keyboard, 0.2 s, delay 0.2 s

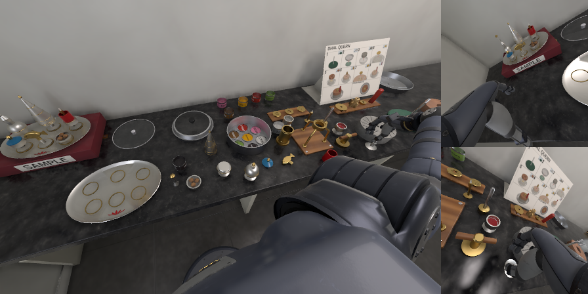R 667 532 480, 0 100 0, 16 0 99, 30, tips 15 24 125, 24 69 126, 6 69 125, -10 40 66, -21 39 59. L -660 432 96, 0 100 0, 56 0 -83, 96, tips 15 12 123, 23 -106 124, 6 -106 125, -10 -40 66, -22 -39 60. Base. Head -34 52. Camera 605, 0 79 62, 100 0 0

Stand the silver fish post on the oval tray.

R> d4 s1 e8 j1
